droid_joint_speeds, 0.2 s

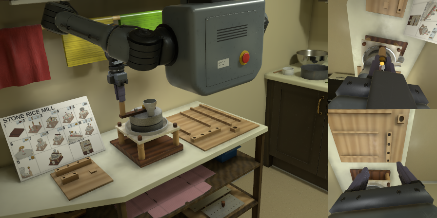R joints 113 51 -127 125 -67 1 58, 384 -267 273, 0 -1 -100, -98 -19 0, 78. L joints 110 29 -117 110 -68 11 -102, 448 137 314, 0 -1 -100, 100 -2 0, 19. Torso joints 719. Base. Camera -748 723 776, 77 -52 -37, -58 -81 -6

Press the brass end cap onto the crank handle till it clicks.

[0.00, 0.01, 0.00, 0.00, 0.00, 0.00, 0.00, 0.17, -0.05, -0.01, -0.02, -0.01, 0.03, -0.05, 0.00, 0.99, 0.000, 0.000, 0.000, 0.00]
